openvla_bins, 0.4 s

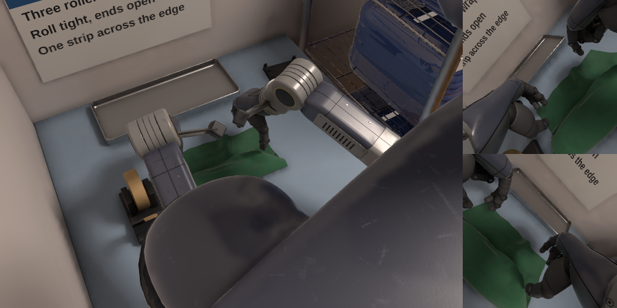R 42 -45 992, 5 64 76, -59 -59 54, 46, tips 15 5 124, 15 88 125, 6 44 75, -10 41 66, -21 39 60. L -117 6 952, 3 61 79, 14 78 -61, 23, tips 13 -26 124, 26 -65 127, 6 -64 126, -10 -41 63, -22 -40 57. Base. Camera 1643, -3 -62 -78

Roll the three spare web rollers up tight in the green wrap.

120 125 130 115 136 126 49 128 139 128 128 115 128 128 128 128 128 128 128 128 128 128 121 118 130 126 143 145 103 128 127 128 127 128 128 128 125 128 128 128 129 128 128 129 128 128 128
